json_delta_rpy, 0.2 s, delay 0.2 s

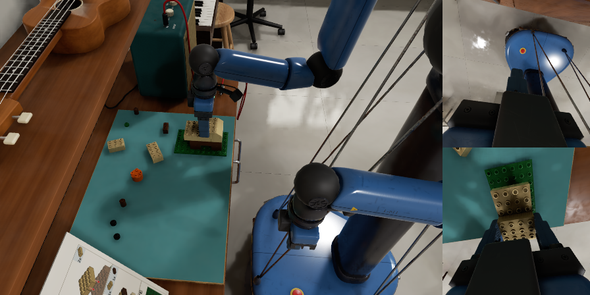R 424 -145 793, 0 0 -100, 0 -100 0, 62. L 190 214 806, 0 0 -100, 1 -100 0, 0. Base. Camera 331 558 1510, 4 -65 -76, -100 -8 1

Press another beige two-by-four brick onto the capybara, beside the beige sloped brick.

{"right": {"position": {"x": 0.0, "y": -0.1, "z": 1.5}, "grip": 0.82}, "left": {"grip": 0.01}}
